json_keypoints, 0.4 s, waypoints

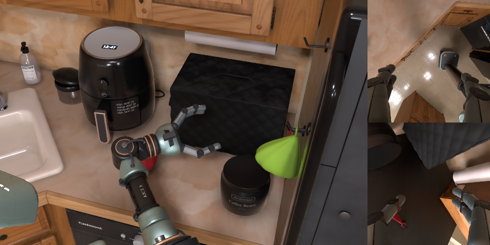R 530 -565 257, -9 -100 4, 87 -6 48, 94, tips 0 -56 146, 12 55 147, -12 55 147. L 324 497 589, 0 0 -100, 0 -100 0, 126, tips 0 75 145, 12 -74 147, -12 -74 147. Camera -225 -90 1027, 68 -36 -64, -47 -88 0
{"right": {"points": [541.2, -445.7, 251.9, 480.4, -561.7, 229.2, 580.4, -568.5, 284.3], "thumb": [0.0, -56.4, 145.6], "index": [11.5, 54.9, 146.8], "middle": [-11.5, 55.3, 146.6]}, "left": {"points": [323.9, 497.3, 709.1, 323.8, 424.2, 589.1, 323.9, 570.3, 589.0], "thumb": [0.0, 75.1, 145.4], "index": [11.5, -74.1, 146.5], "middle": [-11.5, -74.1, 146.5]}}

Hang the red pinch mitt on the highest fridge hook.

{"right": {"points": [551.1, -410.7, 261.9, 542.5, -529.7, 203.0, 587.9, -529.7, 308.7], "thumb": [0.0, -56.7, 145.5], "index": [11.5, 55.3, 146.8], "middle": [-11.5, 55.2, 146.5]}, "left": {"points": [323.7, 497.3, 709.1, 323.8, 424.2, 589.1, 323.9, 570.3, 589.1]}}
